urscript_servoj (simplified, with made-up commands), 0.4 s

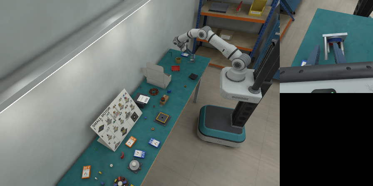R joints 32 65 63 -26 91 151, 490 -379 95, -72 -8 -69, -11 99 0, 32. Torso joints 545. Base. Camera 430 1307 1273, 28 -61 -74, -95 -30 -11
servoj([0.5499, 1.1357, 1.1056, -0.4591, 1.5897, 2.6433])
rq_move(181)
set_torso([0.545])
set_base([0.000, 0.000, 0.0000])

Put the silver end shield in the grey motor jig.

servoj([0.5535, 1.1893, 1.0842, -0.4613, 1.5575, 2.6551])
set_base([0.000, 0.000, 0.0001])
